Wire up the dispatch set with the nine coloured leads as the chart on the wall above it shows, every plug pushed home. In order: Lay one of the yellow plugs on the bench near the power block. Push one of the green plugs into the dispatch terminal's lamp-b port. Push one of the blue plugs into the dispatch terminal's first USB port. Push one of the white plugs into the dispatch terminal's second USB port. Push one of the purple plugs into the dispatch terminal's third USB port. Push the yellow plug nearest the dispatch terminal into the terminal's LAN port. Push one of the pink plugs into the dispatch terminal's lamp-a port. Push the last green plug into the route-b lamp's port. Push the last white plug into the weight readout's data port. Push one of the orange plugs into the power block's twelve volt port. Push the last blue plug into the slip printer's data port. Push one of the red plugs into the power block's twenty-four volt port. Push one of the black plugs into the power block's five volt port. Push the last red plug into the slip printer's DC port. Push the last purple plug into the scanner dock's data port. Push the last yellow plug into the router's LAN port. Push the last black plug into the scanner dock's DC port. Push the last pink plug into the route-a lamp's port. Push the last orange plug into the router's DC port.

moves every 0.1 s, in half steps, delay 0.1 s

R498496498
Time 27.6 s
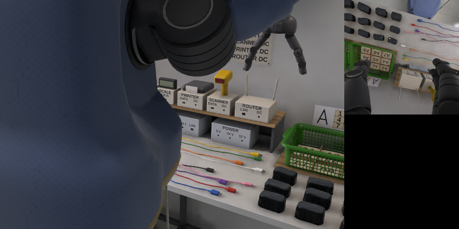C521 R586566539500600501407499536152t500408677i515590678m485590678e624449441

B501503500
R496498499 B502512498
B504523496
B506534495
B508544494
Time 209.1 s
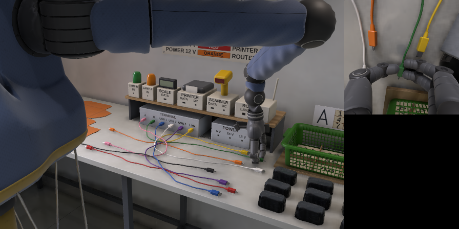C521 R586666561512599498539497592007t500483659i515513659m485512661e583524470

R498500497t500508496i500495498m500493496
Rt500514493i500491496m500490494
Rt500514492i500490495m500489493
Rm500488494
hold
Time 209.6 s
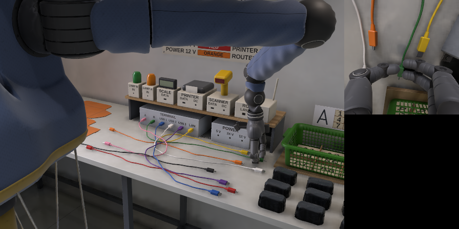C521 R586666561512599498539498592005t500485658i515512658m485512660e583524470

hold
Rt500514492
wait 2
R497488500
R494474499
R489452498t500512493i500491496m500489494
R479434491t500510495i500493498m500491496
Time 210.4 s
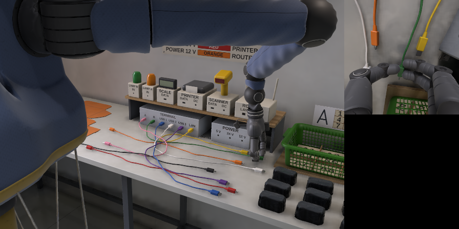C521 R585661560512599498538497592005t500485658i515512659m485512660e583522468

R462426473500498500500t500510494i500493497m500490495e504470468
R446424462500494500500t500512493i500491496m500489494
R428430485500486500500t500513492i500490495m500488494
R416438520498478501500t500514491m500487493
R411446543497474500500i500490495e490472556
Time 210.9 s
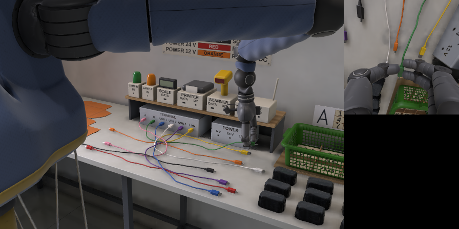C521 R570643557513599500529496596005t500485659i515511659m485512660e584514462

R409450552497472500500
R408448550498472501500t500513493i500491496m500488494
R410448546498474501500t500511494i500493497m500490495
R410448546498474501500t500510494e483474563
R410450549498472501500t500512493i500492496m500489494e480468565
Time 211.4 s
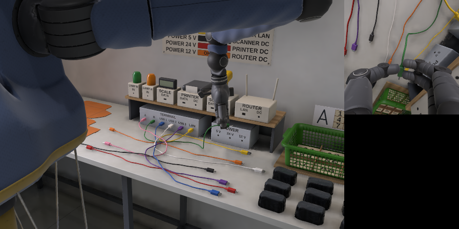C521 R546630570513599502504497600005t500485659i515512660m485512661e580507479

R409452552500472500500t500511494i500493496m500490495e475466569
R409456552500472500500e467448575
R406460551500472500500e462446578
R406466554501472502500i500492496e461466576
R404476555500470503500i500493496e461484576
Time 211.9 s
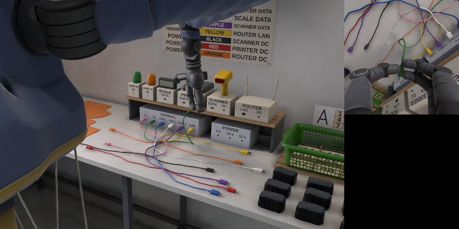C521 R521619585512599506477497597005t500485659i515512660m485512661e570494500

R408482557500470503500i500492496e460488575
R407492558501470502500i500493496
R405496560500470500500
R405500560500470500500i500492496e449502580
R405502560501470502500i500493496e446504577
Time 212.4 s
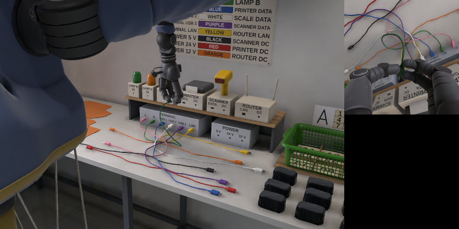C521 R496618601510599508451498587005t500485659i515512659m485512661e557492523

R405502560503470500500i500492496e446506572
R405502560503470500500i500493496e441508573
R407502558501470502500i500492496e441508569
R405502560501470502500t500512492m500488494e438508565
R405504560503470500500t500512493m500489494e434508563
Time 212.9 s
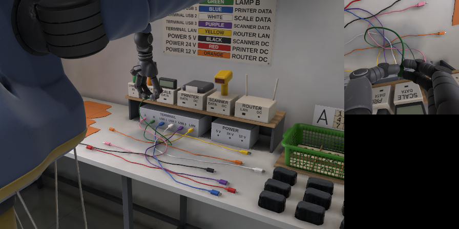C521 R471619617507599510429498570005t500485659i515512659m485512661e540492543

R405502560503470500500t500510494i500493496m500490495e432510563
R405500560500470500500t500512493i500492496m500489494e431512561
R408504560500470500500t500511494m500490495e430512557
R420510564501472502500i500493496e431514551
R437514567503476500500i500492496e436516545
